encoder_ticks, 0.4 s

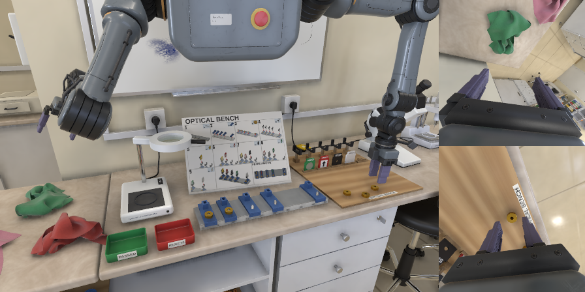R joints -29 91 -67 100 7 -9 5, 6 -559 67, 0 0 -100, -100 10 0, 44. L joints -41 17 33 129 14 -88 0, 191 592 257, 0 57 -82, -48 72 50, 94. Torso joints 578. Base. Camera -766 142 562, 91 -13 -39, -14 -99 -2
1714,3086,1281,3189,2125,1942,2105,44,1578,2240,2425,3515,2204,1046,2051,94,578,0,0,2048

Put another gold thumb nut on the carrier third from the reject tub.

1723,3049,1290,3153,2107,1946,2093,44,1579,2240,2426,3515,2204,1046,2050,94,577,0,0,2048
